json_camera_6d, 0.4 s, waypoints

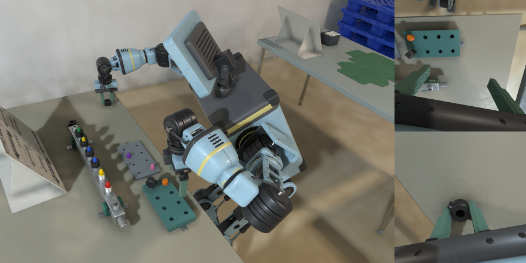R -473 -156 1764, -7 80 60, -95 13 -28, 33. L -61 145 1024, -8 80 60, 29 59 -75, 110. Base. Camera 994, 8 -79 -60
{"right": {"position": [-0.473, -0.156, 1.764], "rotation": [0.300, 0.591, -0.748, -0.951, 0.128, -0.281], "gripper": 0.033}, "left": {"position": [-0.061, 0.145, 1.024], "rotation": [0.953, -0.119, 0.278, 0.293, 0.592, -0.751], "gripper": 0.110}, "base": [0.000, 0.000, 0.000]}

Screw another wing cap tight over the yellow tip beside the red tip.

{"right": {"position": [-0.469, -0.196, 1.734], "rotation": [0.300, 0.591, -0.748, -0.951, 0.127, -0.281], "gripper": 0.026}, "left": {"position": [-0.061, 0.145, 1.024], "rotation": [0.953, -0.119, 0.278, 0.293, 0.592, -0.751], "gripper": 0.110}, "base": [0.000, 0.000, 0.000]}
